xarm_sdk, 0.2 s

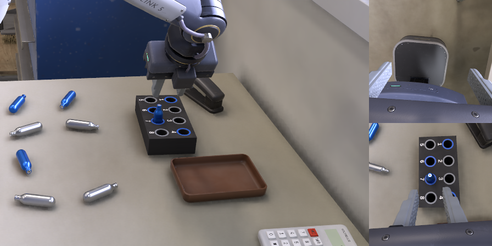R 356 -605 133, 54 4 -84, 8 -100 1, 34. L 372 -61 212, 0 0 -100, 0 -100 0, 110. Camera -558 -408 609, 84 -21 -50, -19 -98 10
right.set_servo_cartesian([356.4, -605.4, 132.5, 179.6, -32.9, 5.0])
right.set_gripper_position(265)
left.set_servo_cartesian([372.1, -60.6, 211.7, -179.9, 0.1, 0.0])
left.set_gripper_position(850)

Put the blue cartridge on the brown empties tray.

right.set_servo_cartesian([356.9, -605.5, 131.3, 179.9, -33.3, 5.3])
left.set_servo_cartesian([372.0, -60.6, 211.7, -179.9, 0.1, 0.0])
